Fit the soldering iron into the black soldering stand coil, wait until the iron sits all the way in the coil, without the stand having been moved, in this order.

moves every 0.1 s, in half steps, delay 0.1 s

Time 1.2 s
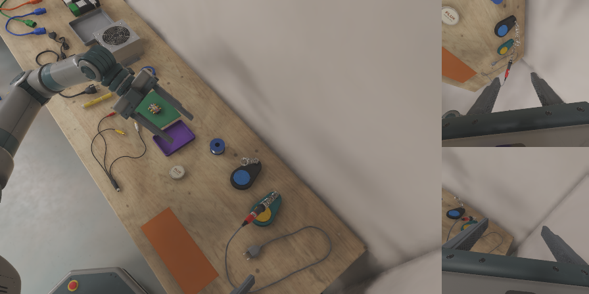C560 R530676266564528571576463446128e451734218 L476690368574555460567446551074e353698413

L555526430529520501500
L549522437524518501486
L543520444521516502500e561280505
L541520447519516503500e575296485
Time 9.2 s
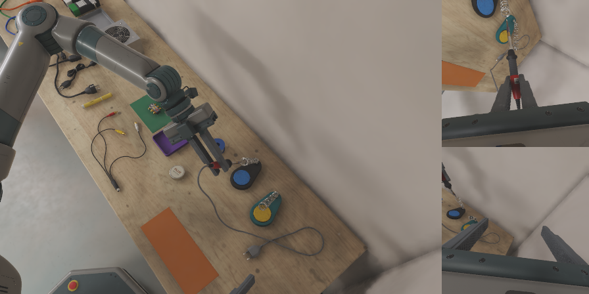C560 R530676266564528571576463446128e451734218 L501697344552566446583446515018e389643415

hold
hold
hold
hold
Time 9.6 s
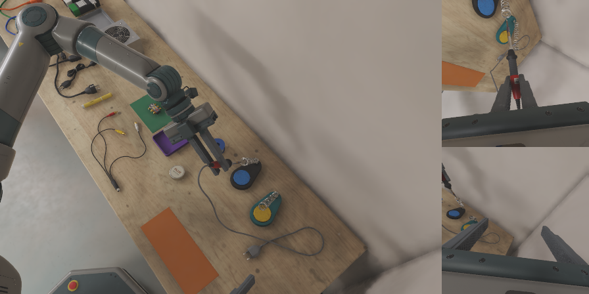C560 R530676266564528571576463446128e451734218 L501698344552566446583446515018e389643415

hold
hold
hold
L502504501
L506512505
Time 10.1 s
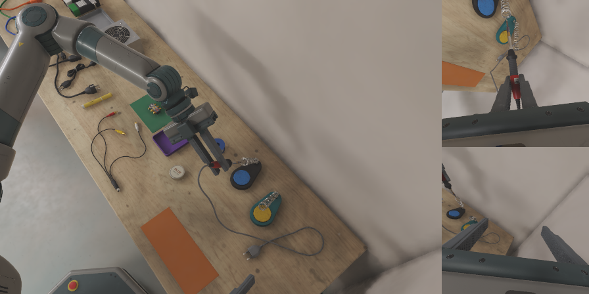C560 R530676266564528571576463446128e451734218 L501698344552566446583446515018e389643415

L511520510
L511524513e516496495
L513528514503500499500e519494494
L515528515e519496494
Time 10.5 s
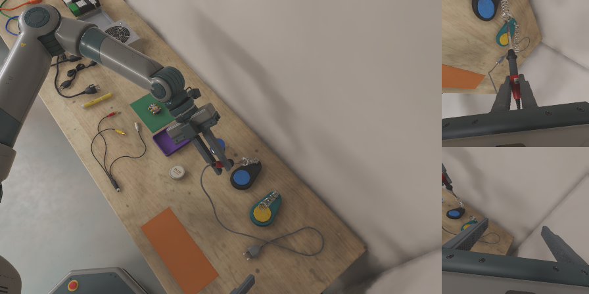C560 R530676266564528571576463446128e451734218 L503701346552566446583447515018e391643415

L515530515e522498493
L514530516e522498493
L516530517e522498493
L516530517
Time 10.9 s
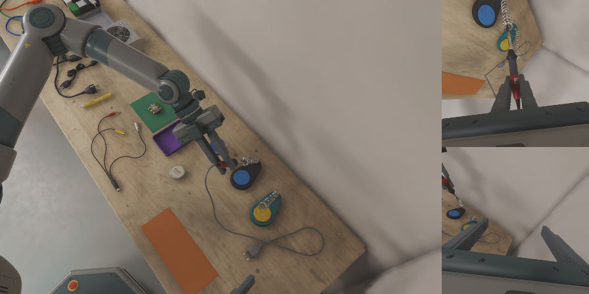C560 R530676266564528571576463446128e451734218 L506707349552566446583446514018e393642414

L514530516
L514530516e523508494
L514528516e523506494
L513526514e522500493
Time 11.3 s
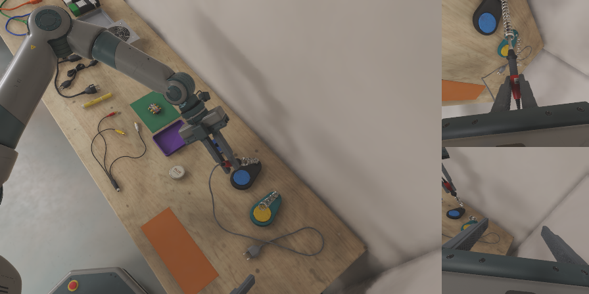C560 R530676266564528571576463446128e451734218 L509713352552566446583446514018e396643413

L511522510
L509520509
L509514509
L507512508
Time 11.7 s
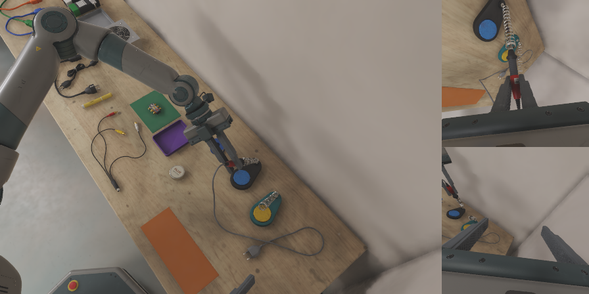C560 R530676266564528571576463446128e451734218 L511717354552566446583446514018e398644413

L505512507
L504510505
L504510505
L504506502
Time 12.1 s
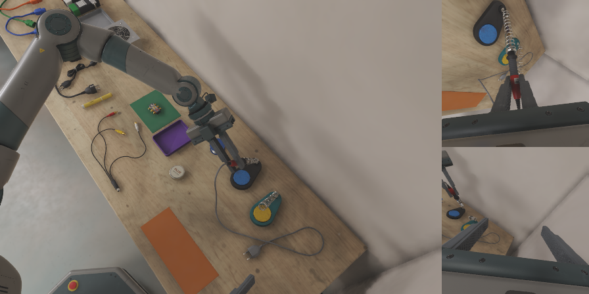C560 R530676266564528571576463446128e451734218 L513720356552566446583446514018e400646413

hold
L498500499
hold
hold
